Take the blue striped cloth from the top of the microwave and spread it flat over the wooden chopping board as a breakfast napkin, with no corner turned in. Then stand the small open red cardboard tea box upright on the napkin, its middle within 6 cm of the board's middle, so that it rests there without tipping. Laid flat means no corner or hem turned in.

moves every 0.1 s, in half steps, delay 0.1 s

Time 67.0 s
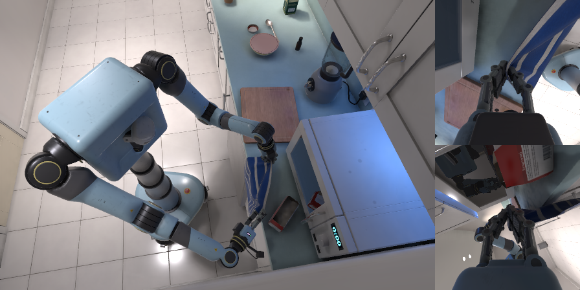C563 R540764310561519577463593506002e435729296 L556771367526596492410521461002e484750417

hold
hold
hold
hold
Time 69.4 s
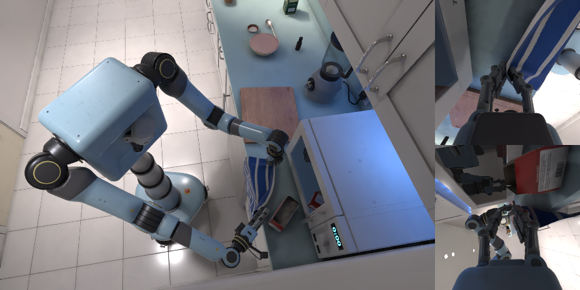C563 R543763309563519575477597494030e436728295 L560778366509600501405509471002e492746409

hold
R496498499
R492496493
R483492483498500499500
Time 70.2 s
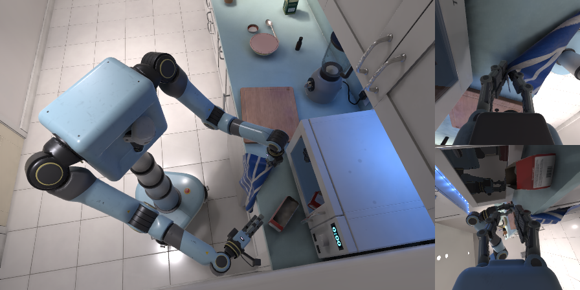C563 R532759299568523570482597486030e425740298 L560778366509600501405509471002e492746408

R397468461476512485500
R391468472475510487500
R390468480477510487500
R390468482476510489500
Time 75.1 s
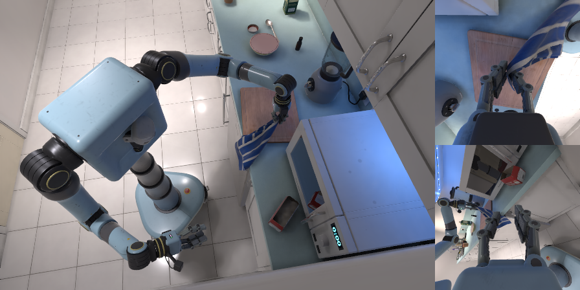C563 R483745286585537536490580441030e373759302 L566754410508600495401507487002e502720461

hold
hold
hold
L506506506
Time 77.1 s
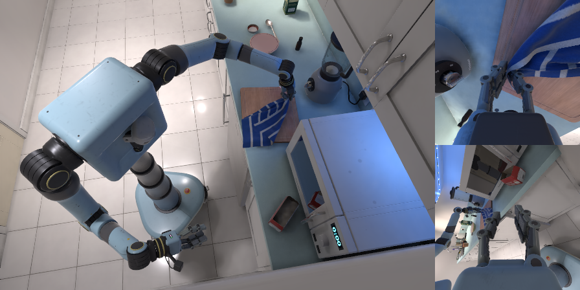C563 R483745286585537536490580441030e373759302 L589774461530595508409531471002e497705477

L511502570506490494500
L508498550505492493500
L504500531504496495500
L501498515
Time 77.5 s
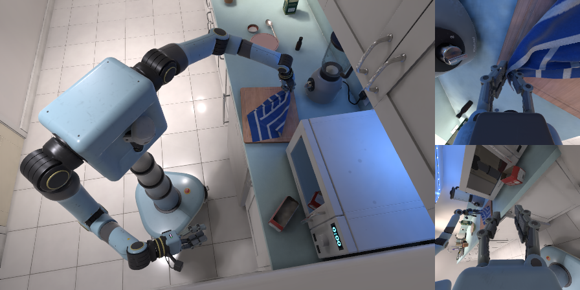C563 R483745286585537536490580441030e373759302 L591775472533594512412535468002e496702479

hold
hold
hold
hold
L503502503500498500513
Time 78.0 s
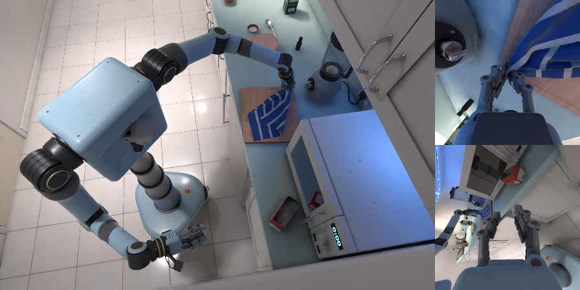C563 R483745286585537536490580441030e373759302 L591775473533593513412536468002e496702479

L506504506500498500526
L508506507
L508506507
L506506506
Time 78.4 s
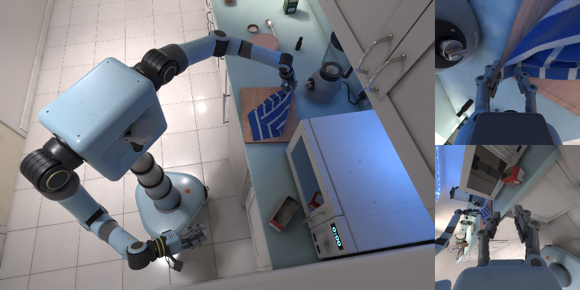C563 R483745286585537536490580441030e373759302 L593776474533594513413535467028e497704478

L504504506
L503502503
hold
hold
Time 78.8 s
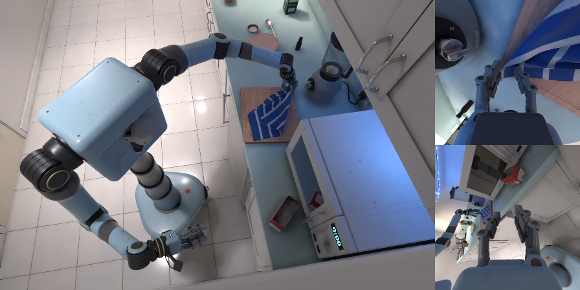C563 R483745286585537536490580441030e373759302 L594777475533593513413535467028e497706476

hold
L501484503500496500500
L505466504500488500500
L503450499501474498500
L497448490503464497500
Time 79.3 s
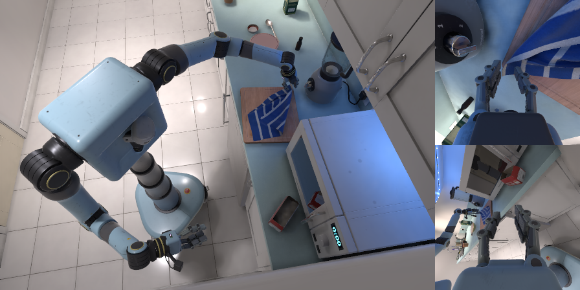C563 R483745286585537536490580441030e373759302 L594773475532593515415536462028e498705476

L487462470507470492500
L478480448510482489500
L466490424512490485500
L457490408514492486503
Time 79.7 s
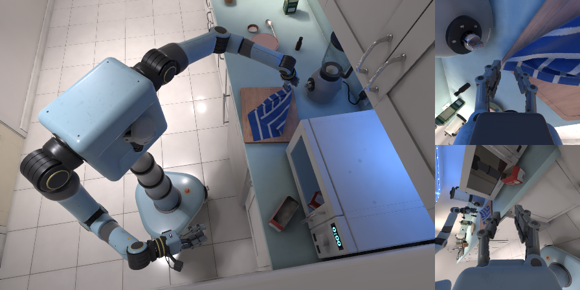C563 R483745286585537536490580441030e373759302 L590766466536589527427545449028e497699479

L454492398514492486500
L454494396514492484500
L457494395515492482500
L457496395517490483503
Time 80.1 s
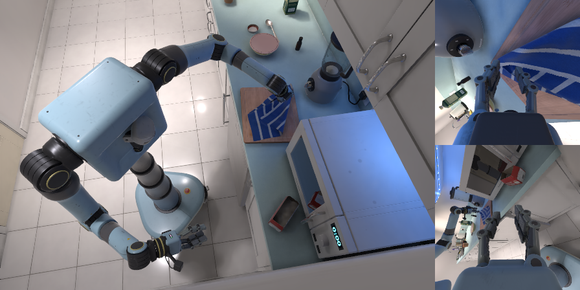C563 R483745286585537536490580441030e373759302 L581764446544581538436559451031e493715474

L457496393517490483500
L457496393517490483500
L457496393517490483500
L457500393517490483500
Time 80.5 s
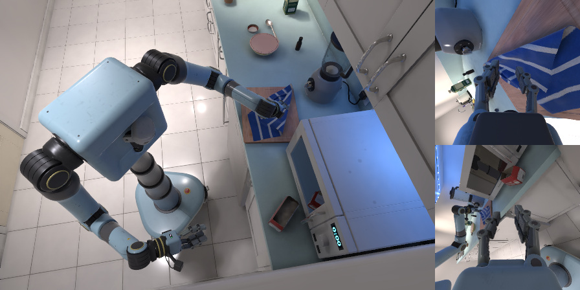C563 R483745286585537536490580441030e373759302 L572763425551570550447571453034e486742449

L463506391517490483500
L468514393517490483500
L476518406516490485500
L483518424516492485500
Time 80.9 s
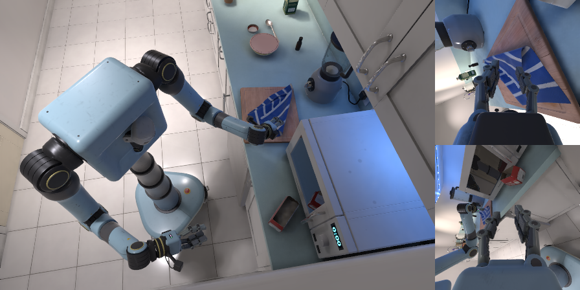C563 R483745286585537536490580441030e373759302 L566765407554560559459580457034e477754424

L489512447516494485500
L494508468514494486500
L497502486
L499500496503498497500
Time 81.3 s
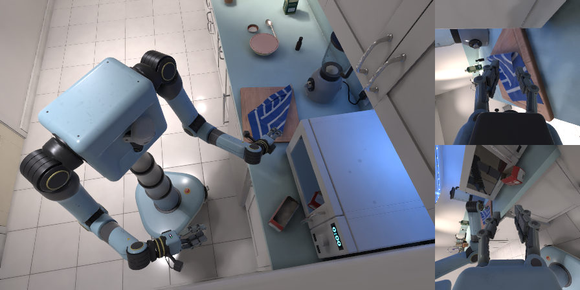C563 R483745286585537536490580441030e373759302 L564767397556548568469588463034e469756405

hold
L500500500
hold
L501502503498500499500
L504504508497496497500
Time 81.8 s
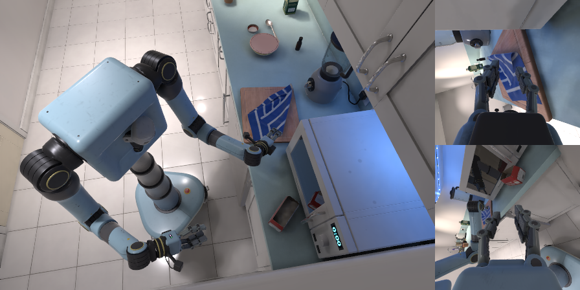C563 R483745286585537536490580441030e373759302 L564767397556547568470588464034e469756404

L510508514495492496500
L515514522493490495500
L520518528493490495500
L521518529494490494500
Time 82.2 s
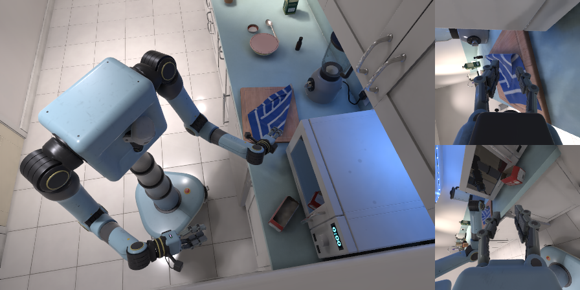C563 R483745286585537536490580441030e373759302 L567769401553548570475588459034e471755406

L518516526494490494500
L513514522493490495500
L511510517493490495500
L507506511493492495500
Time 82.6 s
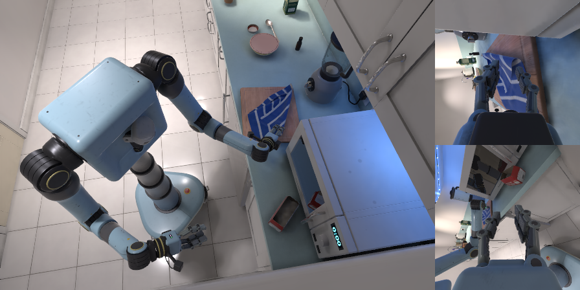C563 R483745286585537536490580441030e373759302 L571773406550549571482586453034e477754410

L504502506495494496500
hold
hold
hold
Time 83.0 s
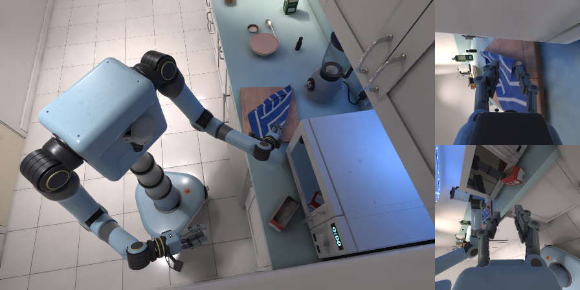C563 R483745286585537536490580441030e373759302 L571773407549550572485586451034e478754411

L504502499
L508506501
L511506506
L509504510
L508502513
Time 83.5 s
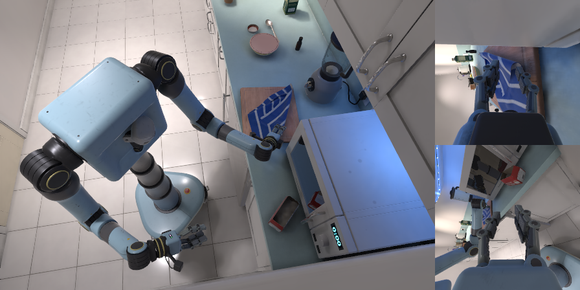C563 R483745286585537536490580441030e373759302 L573774407549550572485586451034e479753411

L507500517
L507498522
L506498524
L506498524
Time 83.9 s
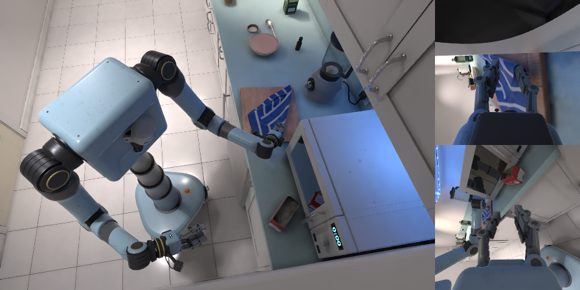C563 R483745286585537536490580441030e373759302 L574774410549550572485586451034e480753413

L505496523
L503494522
L499494521
L496496516
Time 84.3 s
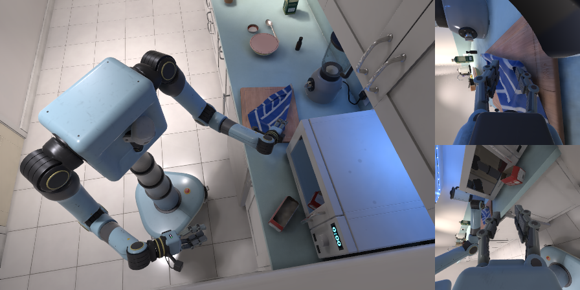C563 R483745286585537536490580441030e373759302 L575774415549550571485586451034e481752418

L497498509
hold
L499498502
hold
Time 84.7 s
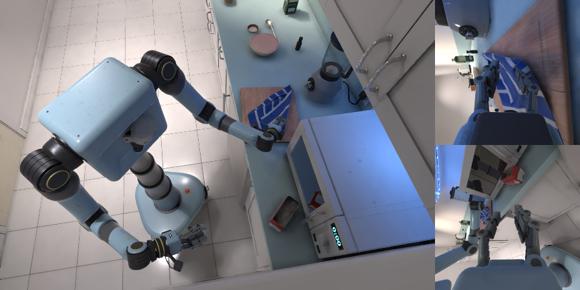C563 R483745286585537536490580441030e373759302 L575773417549550571485586451034e481752420

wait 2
L500496500506500496500
L498494499512500491500
L498492499517500489500
L499492502517500489500
